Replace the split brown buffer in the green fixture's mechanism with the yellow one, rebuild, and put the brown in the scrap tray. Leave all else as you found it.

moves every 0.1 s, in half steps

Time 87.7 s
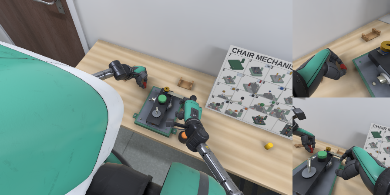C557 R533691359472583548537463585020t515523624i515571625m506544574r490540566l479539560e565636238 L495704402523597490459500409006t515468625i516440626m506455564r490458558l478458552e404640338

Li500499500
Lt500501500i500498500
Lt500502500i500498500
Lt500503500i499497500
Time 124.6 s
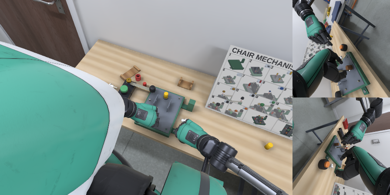C557 R540681326523583551412496547022t515521625i515573625m506543575r490540566l479539560e585594233 L502687343518588543408499540018t515476624i515430625m506456574r490460566l478461559e388638335

R584504491498510501500 L510502493
R581504495498514501500
R576506495496516500500
R565504498496512500500
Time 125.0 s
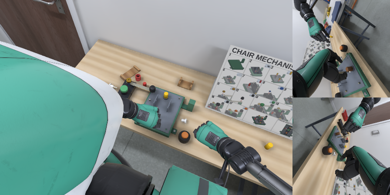C557 R557682325528584547417496556023t515521624i515573625m506543575r490540566l479539560e584589228 L503687343518588543408499540023t515480624i515427626m506456574r490460566l478461560e390639334

R553504501496510502500
R548504500496508502500
R548504499496508502500e496508486 Le498500501
R548500500498506501500e491518475
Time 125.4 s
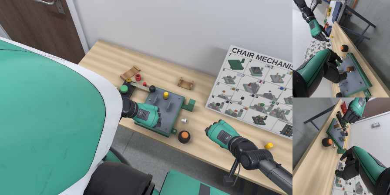C557 R567683325531585543422498562023t515521624i515573625m506543575r490540566l479539560e585586229 L503687343518588543409499540023t515480624i515427626m506456574r490460566l478461560e390637334

R562514497496508502500e492528477 L499508498500500500500
R599504506497516503500e497514488 Le501500502
R622512505495522502500
R629518504494524501500
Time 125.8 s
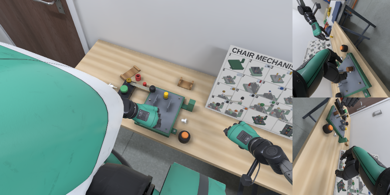C557 R587686325534587536429498571023t515521624i515573625m506543575r490540566l479539560e584590227 L503687343519588543409500540023t515480624i515427626m506456574r490460566l478461560e390639335

R628516507496524500500
R619518502494524501500
R607520494496520500500
R590520486
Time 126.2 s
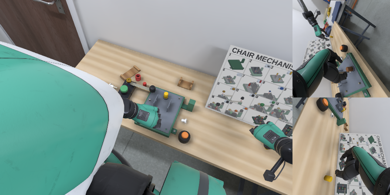C557 R611690324538588528440500580023t515521624i515573625m506543575r490540566l479539560e585593232 L503687343519588543409500540023t515480624i515427626m506456574r490460566l478461560e390640335

R572522479e498528510
R555520480e496526506
R537516484e497520503
R517506495
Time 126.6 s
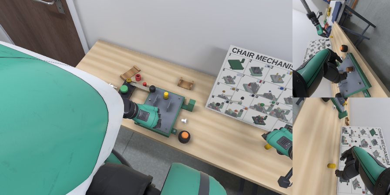C557 R621693321538588528440500580023t515521624i515573625m506543575r490540566l479539560e585598234 L503687343519588543409500540023t515480624i515427626m506456574r490460566l478461560e390639334

L498500501
hold
hold
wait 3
R499500498
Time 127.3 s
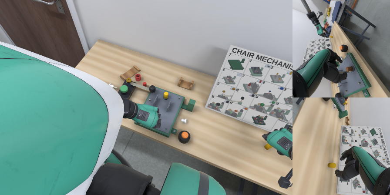C557 R621694321538588528440501580023t515521624i515573625m506543575r490540566l479539560e585598234 L503687343519588543409500540023t515480624i515427626m506456574r490460566l478461560e389639335

L498502501
hold
hold
hold
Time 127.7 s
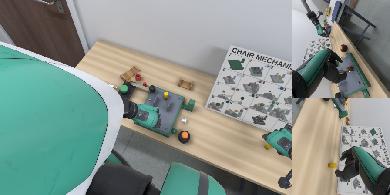C557 R621694320538588528440501580023t515521624i515573625m506543575r490540566l479539560e585598234 L503687343519588543409500540023t515480624i515427626m506456574r490460566l478461560e389639335

R502510504 L502510505
R504522505 L505524511
R506532508 L508536518
R509534509 L507542521
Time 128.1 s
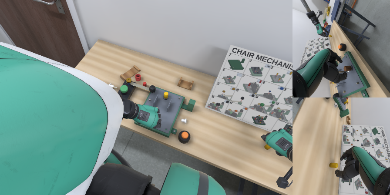C557 R622698321538588528440501580023t515521624i515573625m506543575r490540566l479539560e584601236 L504692345518588543409499540023t515480624i515427626m506456574r490460566l478461560e391640334

R509530509e492534517 L506538519
R510522507500502500500 L506528513
R505514502 L503514507
R503504501500500500500
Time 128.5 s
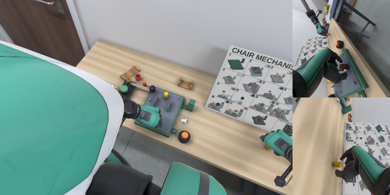C557 R624703323538588528441500581023t515521624i515573625m506543575r490540566l479539560e583607240 L505698348519588543409499540023t515480624i515427626m506456574r490460566l478461560e393641334

hold
R500498500
hold
R500500500 L499498498
R500502500 L499496498
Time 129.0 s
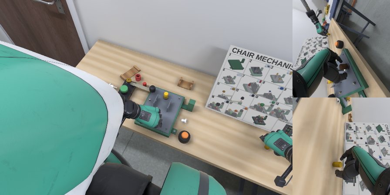C557 R624703323538588528441500580023t515521624i515573625m506543575r490540566l479539560e583607240 L505698348519588543409500540023t515480624i515427626m506456574r490460566l478461560e393641334

L499496498
hold
R499500498
hold
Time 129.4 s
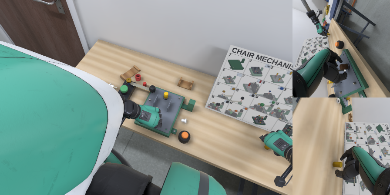C557 R624703323538588528441500580023t515521624i515573625m506543575r490540566l479539560e583607240 L505697348519588543409500540023t515480624i515427626m506456574r490460566l478461560e392641334

Rt500503500i500497500 Lt500497500i500504499
Rt500506500i500495500 Lt500495500i500507499
Ri500495500 Li500506500
Rt500505500i500495500 Lt500496500
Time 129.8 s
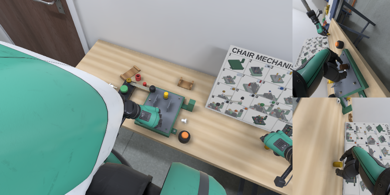C557 R624703323538588528441500580016t515525624i515569625m506543575r490540566l479539560e583607240 L505697348519588543409500540016t515476624i515432625m506456574r490460566l478461560e392641334

Rt500504500i500495500 Lt500497500i500504500
Rt500504500i500495500 Lt500497500i500505500
Rt500504500i500495500 Lt500496500i500505500
Rt500504500i500494500 Lt500496500i500505500
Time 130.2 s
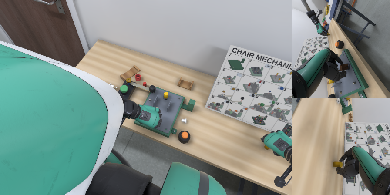C557 R624703323538588528441500580009t515530625i515564626m506543575r490540566l479539560e583607240 L505697348519588543409500540010t515472624i515437626m506456574r490460566l478461560e392641334

Rt500505500i500494500 Lt500496500i500506500
Rt500504499i500496499m500500499r500500499l500500499 Lt501500500i500502500
Rt501508497i501492497m500500497r500500497l500500498 L500500500t501496499i501506498m500500499r500500499l501500499
Rt501512496i502489496l501500497 Lt501491497i502510496m500500497r500500497l501500497
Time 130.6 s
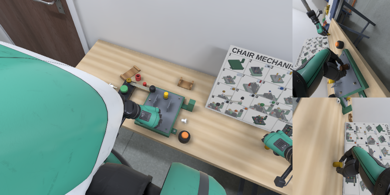C557 R624703323538588528441500581007t515531625i515562626m506543573r490540565l479539559e583607240 L505697348519588543409500540008t515471624i515439626m506456574r490460566l479461560e392641334

Ri502489496m500500497r500500497 Lt501488497i502511496
Rt501513496i502488496m500500497r500500497l501501497 Lm500500497r500500497l501500497
Rm500500497r500500497 Lt500489497i501511496m500500497r500500497l501500497
Rt501512497m500500497r500500497l500500498 Lm500500497r500500497
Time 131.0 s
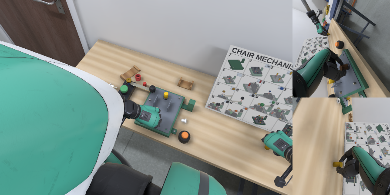C557 R624703323538588528441500580006t515532624i516561625m506544570r490540561l479540555e583607240 L505697348519588543409500540007t515470624i515439625m506456570r490460562l479461556e392641334

Rm500500497r500500497l500500498 Lm500500497r500500497l500500498
Lm500500497r500500497l500500498
Rm500500497r500501497l500501498
Lm500500497r500499498l500499498
Rm500500497l500501498
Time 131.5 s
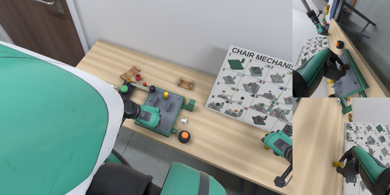C557 R624703323538588528441500580006t515531624i516561625m507544565r491541557l479541552e583607240 L505697348519588543409500540007t515470624i515439625m507456566r490460558l479460552e392641334

Rm500501498r499501499 Lm500500497r500499498
hold
Lt501489497m500499498r499499499l500499499
R500496500m500501499r500502499 L500496500
R496482500 L498486501
R491464500e504484474 L496472502i502511497r500498499l500499500
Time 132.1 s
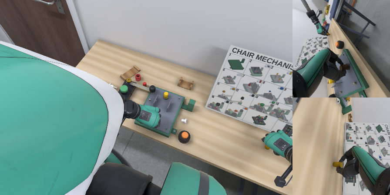C557 R624702323538588528441500581007t515531624i516561625m507545563r490543556l478541551e583606239 L505696348519588543409500540007t515470624i515439625m507455563r490458556l478459551e392640334

R483444501e503472462 L485456506
R470432502500498500500 L471448517
R444436507500492500500 L451454542
R415456511500486500500 L434474562
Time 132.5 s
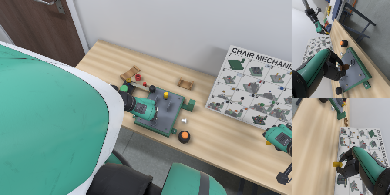C557 R617690323538588528439501579007t515531624i516561625m507546563r490543556l478541551e584598231 L499687352519588543409500541007t515470624i516439625m507455563r490457556l478458551e386635338

R394476517500482500500 L424490575
R384488519501480502500 L422498576
R379496519501480502500 L417502570
R379496519500480500500 L410502559
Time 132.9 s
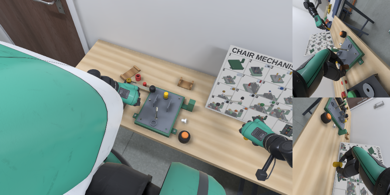C557 R593686327534588533429500570007t515531624i516561625m507546563r490543556l478541551e584595228 L483686367519588543409500541007t515470624i516439625m507455563r490457556l478458551e373623340

R379494519500480500500 L404502549
R377494519501480502500 L399502543
R377494519499480503500 L397504539
R379494519498480501500 L399506538
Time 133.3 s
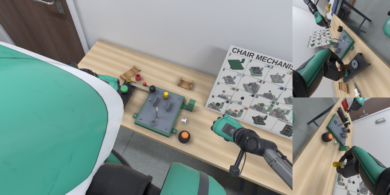C557 R568685331528588538420500560007t515531624i516561625m507546563r490543556l478541551e584597231 L462686376519588543409500541007t514469624i516439625m507455563r490457556l478458551e361611337

R379494519500480500500e503518536 L407516537t503489497
R379496519501480502500 L418530532
R380496520501480502500 L440546522
R380498520498482501500 L463556514
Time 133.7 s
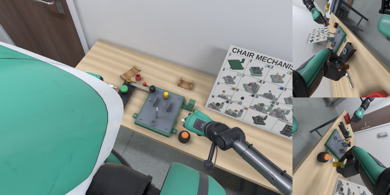C557 R542685335522588541412500547007t515531624i516561625m507546563r490543556l478541551e584602239 L445692383519588543409500541007t516469624i516439625m507455563r490457556l478458551e356607333

R386500524500486500500 L483556505
R394504527500490500500 L494546501
R399506534t502513497i502489497 L500526500
R407510537 L500508500
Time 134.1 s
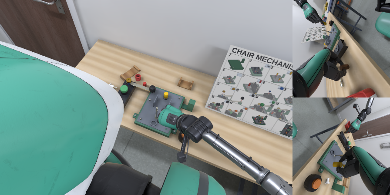C557 R519685342519588542409501540007t515531624i516561625m507546563r490543556l478541551e581613251 L443701384519588543409500541007t516469624i516439625m507455563r490457556l478458551e358612333

R423520530
R446528522
R470534511
R488534503
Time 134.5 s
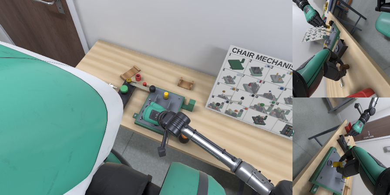C557 R507691347520588542409501540007t515532625i516562626m507546563r490543556l478541551e575623259 L443701384519588543409500541007t516469624i516439625m507455563r490457556l478458551e358612333

R498522501
R500508500
hold
hold
hold
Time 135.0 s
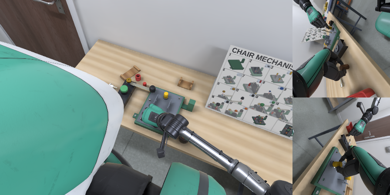C557 R507694347519588543408501540007t515532625i516562626m507546563r490543556l478541551e574625259 L443701384519588543409500541007t516469624i516439625m507455563r490457556l478458551e358612333

L500502500
L500506500
L500508500
L500508500
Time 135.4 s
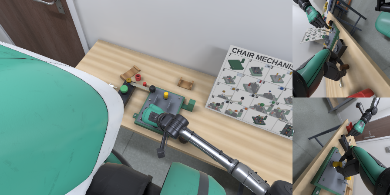C557 R507694347519588543408501540007t515532625i516562626m507546563r490543556l478541551e574625259 L443703384519588543409500541007t516469624i516439625m507455563r490457556l478458551e359613333

L500510500
L499510498
L499498498
hold
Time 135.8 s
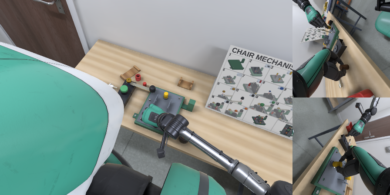C557 R507694347519588543408501540007t515532625i516562626m507546563r490543556l478541551e574625259 L443703384519588543409500541007t516469624i516439626m507455563r490457556l478458551e359613332

hold
hold
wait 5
R500502500
R499506503
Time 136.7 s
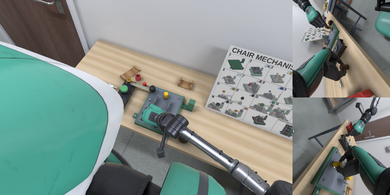C557 R507694347519588543409501540007t515532625i516562626m507546563r490543556l478541551e574625259 L443703384519588543409500541007t516469624i516439626m507455563r490457556l478458551e359613332

R497510503
R499510503
R500510500
R500510500
